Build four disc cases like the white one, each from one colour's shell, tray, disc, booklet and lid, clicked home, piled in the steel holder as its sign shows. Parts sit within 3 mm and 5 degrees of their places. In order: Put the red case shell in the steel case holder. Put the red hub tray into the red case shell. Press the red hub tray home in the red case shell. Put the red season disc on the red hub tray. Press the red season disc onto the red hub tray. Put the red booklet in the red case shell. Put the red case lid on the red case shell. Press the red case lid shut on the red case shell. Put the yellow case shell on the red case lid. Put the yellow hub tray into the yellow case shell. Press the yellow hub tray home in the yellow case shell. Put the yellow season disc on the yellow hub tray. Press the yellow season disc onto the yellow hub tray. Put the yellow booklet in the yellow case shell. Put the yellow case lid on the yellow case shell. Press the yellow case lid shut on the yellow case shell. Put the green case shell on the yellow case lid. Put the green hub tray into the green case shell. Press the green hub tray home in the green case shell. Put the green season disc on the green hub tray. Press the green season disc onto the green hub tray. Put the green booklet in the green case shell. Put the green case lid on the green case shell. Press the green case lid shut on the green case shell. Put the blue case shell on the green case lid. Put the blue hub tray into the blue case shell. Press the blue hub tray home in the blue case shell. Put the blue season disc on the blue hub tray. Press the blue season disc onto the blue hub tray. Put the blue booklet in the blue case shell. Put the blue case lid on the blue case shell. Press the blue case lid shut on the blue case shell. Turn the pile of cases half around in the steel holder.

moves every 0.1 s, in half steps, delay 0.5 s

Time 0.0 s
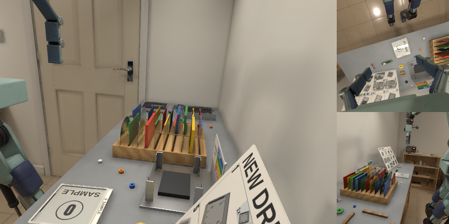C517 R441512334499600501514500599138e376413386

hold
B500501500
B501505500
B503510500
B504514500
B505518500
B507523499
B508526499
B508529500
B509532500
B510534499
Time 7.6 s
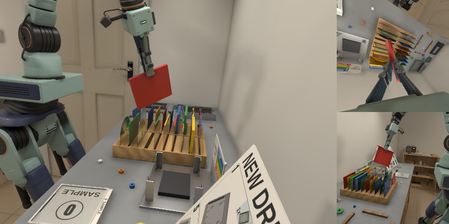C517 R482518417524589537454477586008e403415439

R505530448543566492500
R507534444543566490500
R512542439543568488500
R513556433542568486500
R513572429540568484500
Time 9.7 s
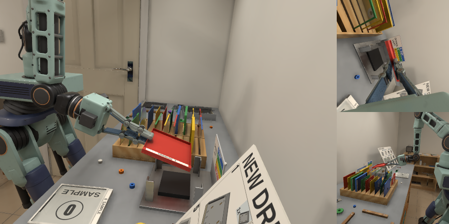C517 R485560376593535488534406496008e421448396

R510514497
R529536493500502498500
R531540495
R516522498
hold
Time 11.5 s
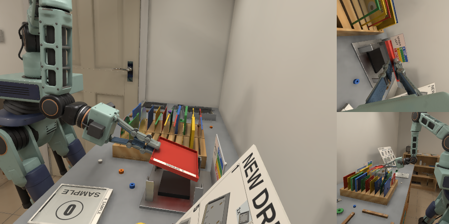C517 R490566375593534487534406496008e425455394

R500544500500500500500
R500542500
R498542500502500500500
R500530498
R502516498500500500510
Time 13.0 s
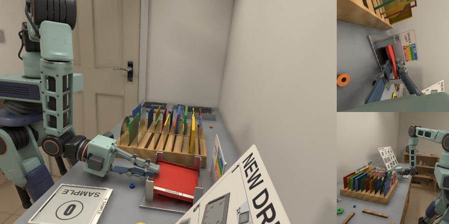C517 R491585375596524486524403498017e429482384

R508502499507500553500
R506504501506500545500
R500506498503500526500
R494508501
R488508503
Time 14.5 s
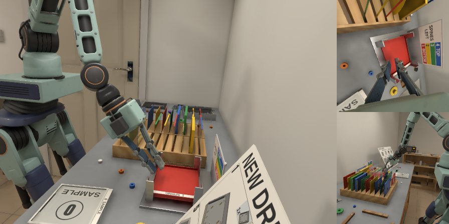C517 R495578375559580491579440490017e427442408

hold
R501480506496484500500
R506458517492466501500
R514434538486446503500
R522424558480430502500
R527424575478422504500
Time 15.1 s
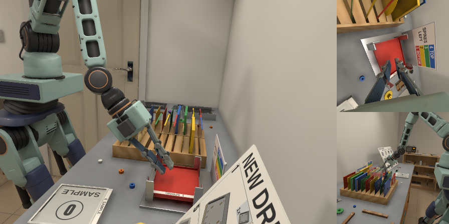C517 R499578374563577491576436491017e430444408

R530434581478422504500
R530444583477422506500
R532454583475420508500
R532464583473420507500
R534476588475422508500
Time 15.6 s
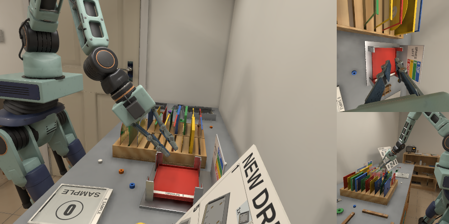C517 R502565382563578507574438527017e424437410

R534488588475424506500
R538494590476422504500
R539498592476422502500
R541504592474422501500
R543506591474422499500
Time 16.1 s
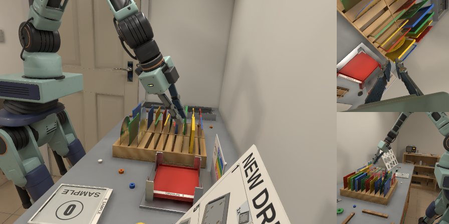C517 R511550404543585529534454582017e428432424

R544508589474424498500
R544510585474424496500
R544510583474422496500e540540562
R541512574474422498500
R536514564476426498500
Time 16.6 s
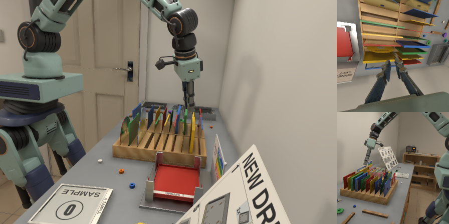C517 R521549428516594530467476592017e439438435

R526514541480438498500
R516512524484452500500
R507508511490474499500
R502502502498492500500
hold
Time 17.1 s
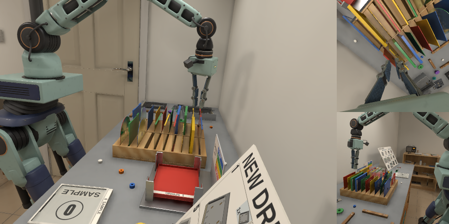C517 R533551451501599512412495547017e451449451

hold
R500516500
R502530498
R502538498498500500500
R500530498
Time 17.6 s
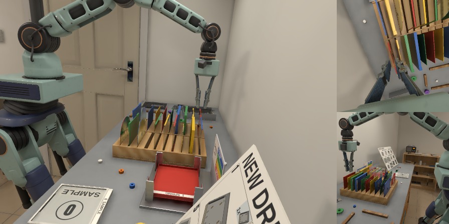C517 R537554457499600500401499513017e455455457

R498520500
R500510500500500498483
hold
hold
hold
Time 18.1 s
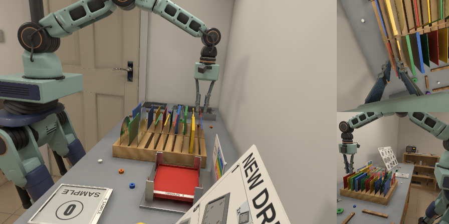C517 R537559457498600500401498513017e456457457

hold
hold
hold
hold
R500466500
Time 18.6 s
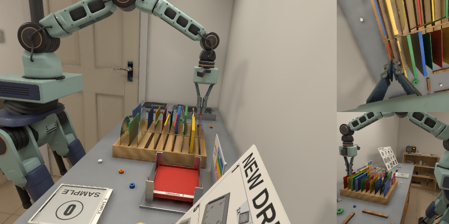C517 R537562457499600500401499513002e457457457

R500428500
R500394500
R500380498502502502500
R498382498504510500500
R494392495506522499500
R481424486512544499500
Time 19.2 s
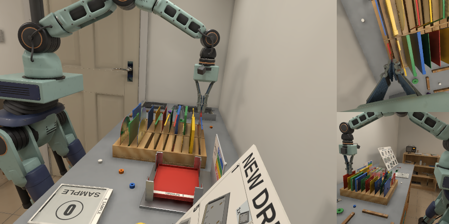C517 R537557457499600500401499513001e456456457

R470454475520566498500
R457472462526578499500
R448476453528580503500e442442472
R445480446530578505500
R445486444532574503500
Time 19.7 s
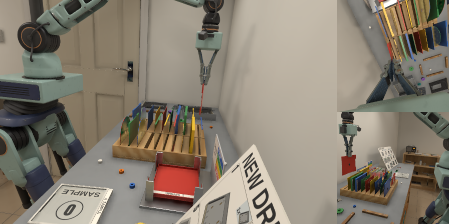C517 R537527456501600503403500525001e450446456

R447492441536574501500
R450496439538574502500
R454502437540572502500
R458506436540570498500
R460508434541568496500
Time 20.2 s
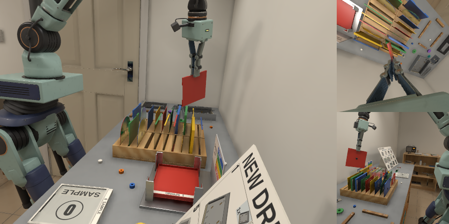C517 R524520444511596524445485582001e435431448

R460512432543568494500
R465516426543570492500
R467522421543570490500
R470526419544568486500
R472536415544568484500e496514455
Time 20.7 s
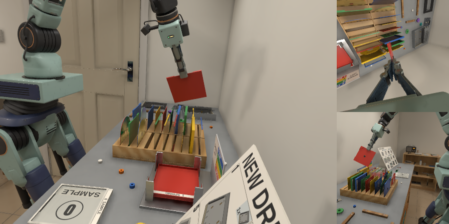C517 R511520427536583543507452587001e419422438

R473548407540568480500e511528445
R475560403534566477500
R475578403526560476500
R478592414514552479500
R480608432504540482500
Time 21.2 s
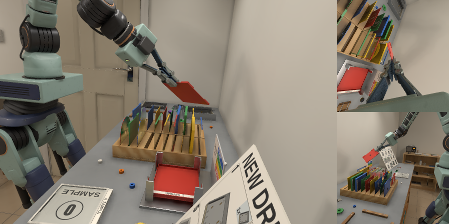C517 R501526406572559536545421541001e411420428

R485614452495530485500
R489604469493522489500
R493582485493512493500
R498544496494504497500
hold
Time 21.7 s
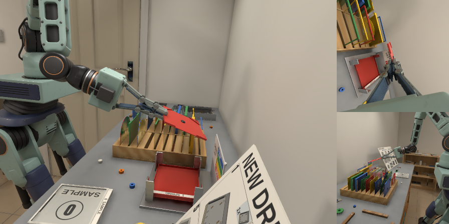C517 R494547382593537502537407496001e417434408

hold
hold
hold
hold
R502500500
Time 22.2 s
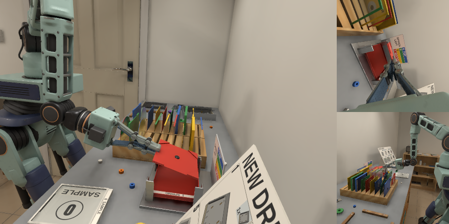C517 R491568376595530487529404497001e427459393

R504500500
hold
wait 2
R500506502502502496500
R500514504505502494500
R500530502505502494500
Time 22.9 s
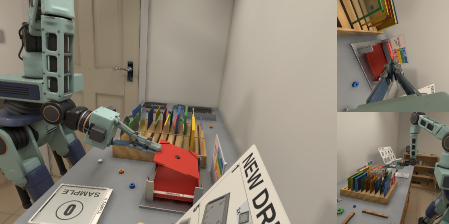C517 R492567376595530488530405497001e427459393

R498546500
R498554500502500496500
R500550500504500496500
R500532498
R500512496
